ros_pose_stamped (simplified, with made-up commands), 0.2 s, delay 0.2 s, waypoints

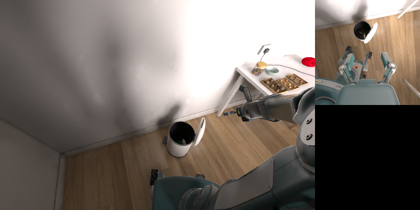R 405 -147 967, 47 14 -87, 29 -96 0, 62. Base. Head 6 52. Camera 16 166 1476, 62 6 -78, 10 -100 0
pose: {position: {x: 0.4050, y: -0.1470, z: 0.9669}, orientation: {x: -0.956, y: -0.143, z: -0.253, w: 0.038}}
gripper: {position: 0.0617}
base: {forward: 0.0000, left: 0.0000, turn_left: 0.000}
head: {pan: 0.098, tilt: 0.901}

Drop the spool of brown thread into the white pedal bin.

pose: {position: {x: 0.4049, y: -0.1475, z: 0.9669}, orientation: {x: -0.956, y: -0.143, z: -0.253, w: 0.039}}
base: {forward: -0.0295, left: -0.0759, turn_left: -0.095}
head: {pan: 0.108, tilt: 0.901}
